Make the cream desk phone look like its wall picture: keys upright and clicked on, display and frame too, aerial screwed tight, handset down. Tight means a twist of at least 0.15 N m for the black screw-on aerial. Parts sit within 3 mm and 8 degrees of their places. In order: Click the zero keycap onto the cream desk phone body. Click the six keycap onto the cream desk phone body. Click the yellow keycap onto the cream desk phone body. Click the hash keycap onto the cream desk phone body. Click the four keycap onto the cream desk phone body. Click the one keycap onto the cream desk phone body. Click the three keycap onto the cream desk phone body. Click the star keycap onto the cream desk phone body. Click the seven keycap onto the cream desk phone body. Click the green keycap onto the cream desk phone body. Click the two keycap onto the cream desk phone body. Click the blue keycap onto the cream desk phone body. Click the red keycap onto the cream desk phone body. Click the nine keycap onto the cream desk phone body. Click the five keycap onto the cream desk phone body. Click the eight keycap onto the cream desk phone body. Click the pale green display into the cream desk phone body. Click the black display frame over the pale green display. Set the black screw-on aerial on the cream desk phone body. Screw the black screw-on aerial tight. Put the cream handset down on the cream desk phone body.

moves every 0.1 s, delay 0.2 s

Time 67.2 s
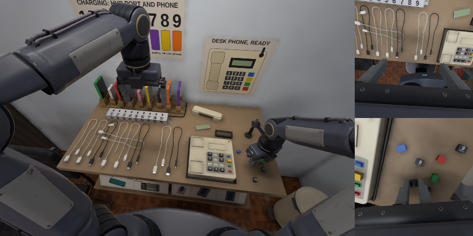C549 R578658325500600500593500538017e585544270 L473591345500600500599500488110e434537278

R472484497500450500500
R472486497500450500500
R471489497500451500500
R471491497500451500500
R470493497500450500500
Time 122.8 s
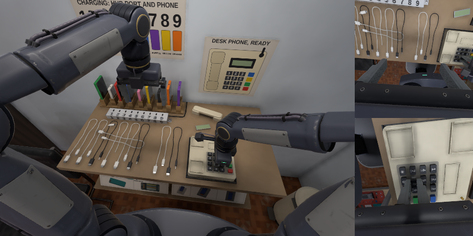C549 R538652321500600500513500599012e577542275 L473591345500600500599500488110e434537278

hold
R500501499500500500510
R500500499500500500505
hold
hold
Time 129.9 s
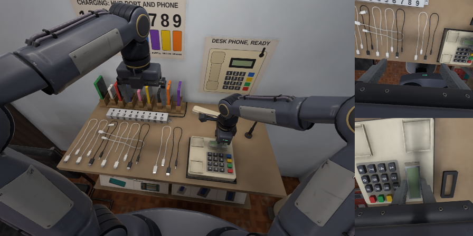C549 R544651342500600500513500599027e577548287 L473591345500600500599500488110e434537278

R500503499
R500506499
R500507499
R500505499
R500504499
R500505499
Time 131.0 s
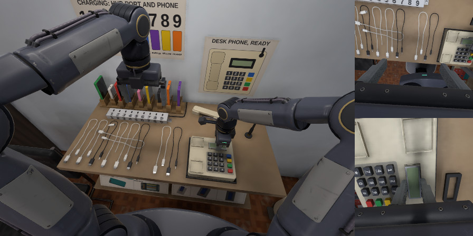C549 R544655342500600500513500599027e577549289 L473591345500600500599500488110e434537278

hold
hold
R500505499
R500500499
R500499499
hold
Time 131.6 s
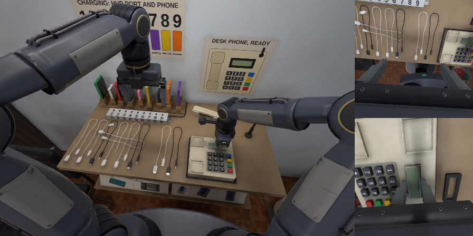C549 R544655342500600500513500599027e577549289 L473591345500600500599500488110e434537278

hold
hold
R500498499500500500510
R500498499500500500507
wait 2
R500499499
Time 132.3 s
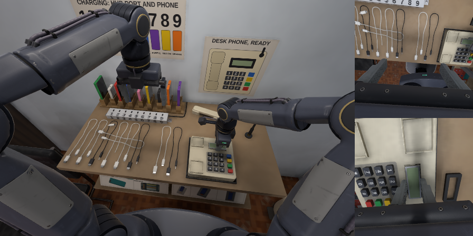C549 R544655342500600500513500599027e577549289 L473591345500600500599500488110e434537277

hold
R500499499
R500493499
R501488502500500500514
R510487516
R519490532500501500519
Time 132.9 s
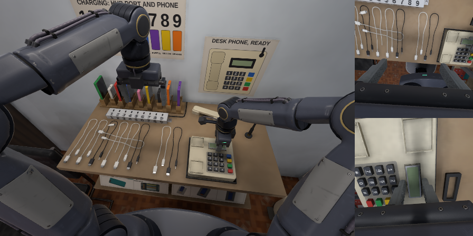C549 R544654342500600500513500599034e577549288 L473591345500600500599500488110e434537278

R527497544500503500500
R527505544500503500500
R522513534
R512517519501501499500
R505513508501501499500
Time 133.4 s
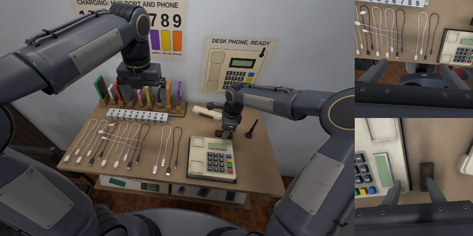C549 R554651359500600500516500599053e579555295 L473591345500600500599500488110e434537278

hold
R500500499
hold
hold
hold
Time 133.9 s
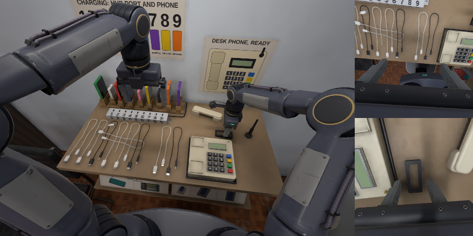C549 R557656364500600500517500599053e580559300 L473591345500600500599500488110e434537277

R500510500
R500519500
R500519500
R500511499
R500505499
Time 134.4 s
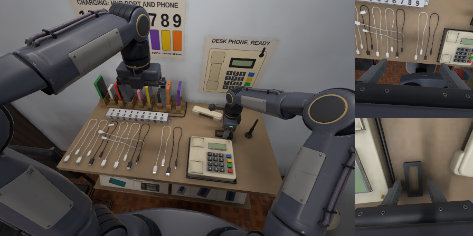C549 R557661365500600500517500599053e580560301 L473591345500600500599500488110e434537277

hold
hold
R500499499500500501460
R500499499500500501460
R500499499500500500460
R500499499500500500460
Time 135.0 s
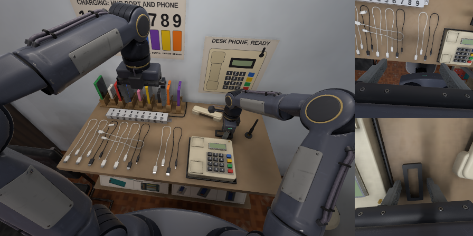C549 R557663365500600500517500599053e580562303 L473591345500600500599500488110e434537277

R500499499500500500463
hold
hold
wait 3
R500493499
R499486498
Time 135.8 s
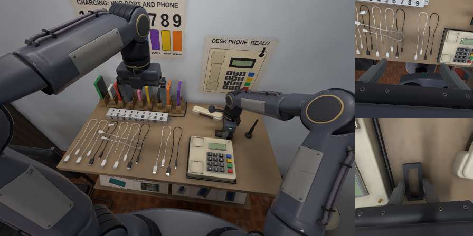C549 R557663365500600500517500599036e580562303 L473591345500600500599500488110e434537277

R496477494
R492472487500499500500
R486472476
R480477466500498500500
R478487461
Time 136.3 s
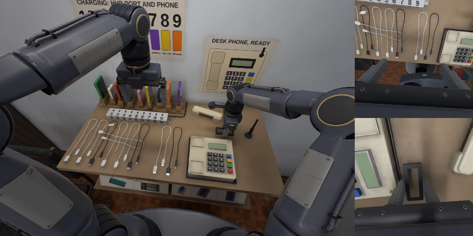C549 R555653361500600500516500599036e579557298 L473591345500600500599500488110e434537277

R478498462500498500500
R483504470
R488505480499499500500
R494504489
hold
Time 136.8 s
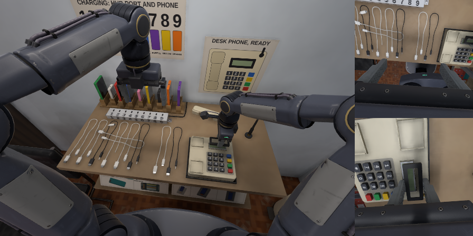C549 R545650344500600501514499599036e578548287 L473591345500600500599500488110e434537278

hold
R500499499
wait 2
R500502499
R500505499
R500506499
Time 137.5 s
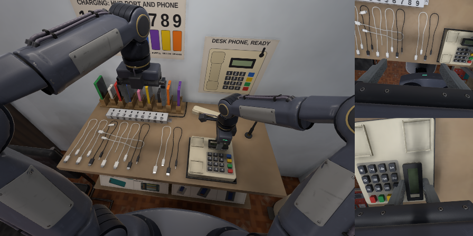C549 R544651342500600500513500599036e577548287 L473591345500600500599500488110e434537278

R500505499
R500505499
R500505499
R500507499
R500507499
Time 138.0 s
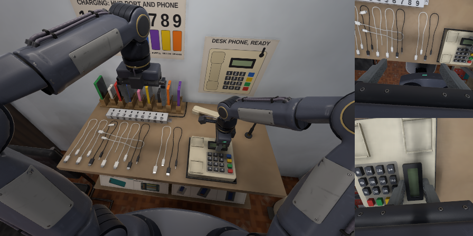C549 R544654342500600500513500599036e577549288 L473591345500600500599500488110e434537278

R500510499
R500512499
R500512499
hold
hold
R500505499
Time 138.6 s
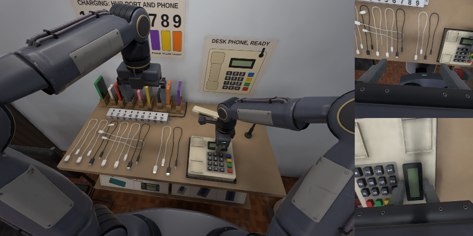C549 R544655343500600500513500599036e577549290 L473591346500600500599500488110e434537278

R500500499
R500498499
hold
hold
hold
R500498499500500500510
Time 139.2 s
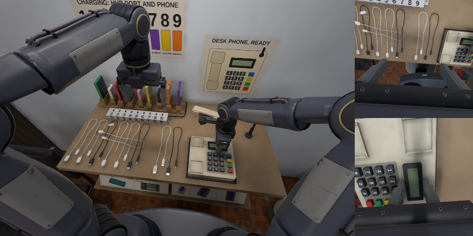C549 R544655342500600500513500599036e577549288 L473591345500600500599500488110e434537278

R500498499500500500507
hold
hold
R500499499
R500494499
R502486500500499500496
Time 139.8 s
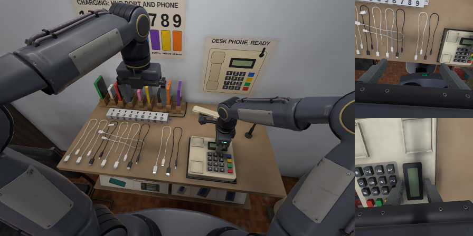C549 R544654342500600500513500599043e577549288 L473591345500600500599500488110e434537278

R511475504500496500500
R523466510500494500494
R533461515500492500500
R540461518500490500500
R548468522500488500500
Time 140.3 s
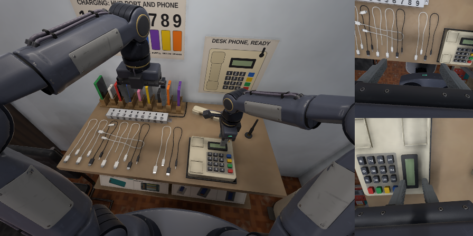C549 R549645344500600500508500600033e579547283 L473591345500600500599500488110e434537278

R551479523500488500500
R555489525500489499500
R552497523500490499497
R542500519500493500497
R529500513501495500497
